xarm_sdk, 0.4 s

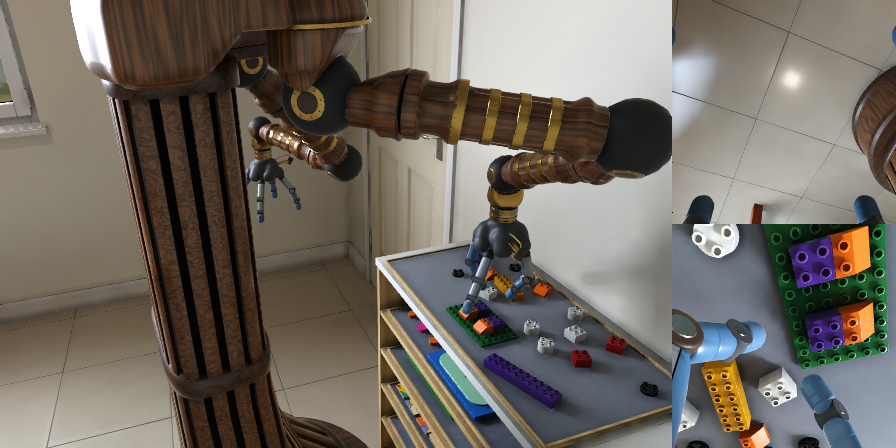R 532 -168 76, 0 -1 -100, -43 90 0, 47, tips 0 -33 179, 145 0 159, 0 34 179, -146 0 157. L 251 730 15, -1 0 -100, 86 -50 0, 195, tips 0 110 179, 110 0 179, 0 -110 179, -110 0 179. Base. Camera -238 -1031 767, 36 83 -42, 91 -41 -4
right.set_servo_cartesian([532.3, -168.4, 75.8, -179.7, -0.4, -154.8])
right.set_gripper_position(205)
right.move_thumb(0.0, -33.1, 178.7)
right.move_index(144.9, 0.0, 158.6)
right.move_middle(-0.3, 33.6, 178.9)
right.move_ring(-146.4, 0.0, 157.2)
left.set_servo_cartesian([251.2, 730.4, 14.5, -179.8, 0.3, 59.7])
left.set_gripper_position(850)
left.move_thumb(0.0, 109.7, 178.8)
left.move_index(109.8, 0.0, 178.8)
left.move_middle(0.0, -109.8, 178.8)
left.move_ring(-109.8, 0.0, 178.8)
base.move(0.0, 0.0, 0.0)

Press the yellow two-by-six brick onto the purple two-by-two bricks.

right.set_servo_cartesian([595.4, -119.0, 67.4, -179.9, 0.0, -126.9])
right.set_gripper_position(198)
right.move_thumb(0.0, -32.2, 178.6)
right.move_index(146.3, 0.0, 157.7)
right.move_middle(-0.3, 32.4, 178.9)
right.move_ring(-146.4, 0.0, 157.6)
left.set_servo_cartesian([250.5, 730.6, 14.4, -179.8, 0.3, 59.7])
base.move(0.0, 0.2, 0.0)
